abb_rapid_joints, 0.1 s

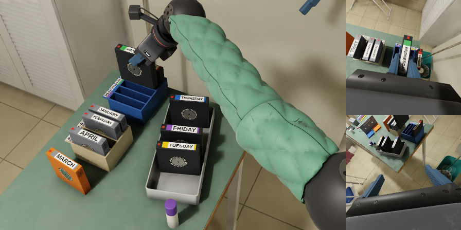R joints 41 30 -27 113 -117 81 3, 807 -99 271, 41 64 -65, 75 -65 -16, 110. L joints 86 33 -91 74 -125 56 53, 1092 205 219, 67 0 -75, 1 -100 0, 22. Torso joints 703. Camera 605 829 887, 36 -56 -75, -88 -47 -7
T_ROB_R: MoveAbsJ [40.9,29.6,-26.6,112.7,-117.0,80.6,2.9], vmax, fine, tool0;
T_ROB_R: g_MoveTo 110.0;
T_ROB_L: MoveAbsJ [86.5,33.0,-91.5,74.4,-124.6,56.4,53.0], vmax, fine, tool0;
T_ROB_L: g_MoveTo 21.8;
Set_torso [702.6];

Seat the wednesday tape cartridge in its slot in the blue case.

T_ROB_R: MoveAbsJ [40.8,29.6,-26.6,112.8,-117.0,80.6,2.9], vmax, fine, tool0;
T_ROB_L: MoveAbsJ [86.1,29.3,-91.5,69.1,-124.0,54.5,50.9], vmax, fine, tool0;
T_ROB_L: g_MoveTo 0.0;
Set_torso [703.6];
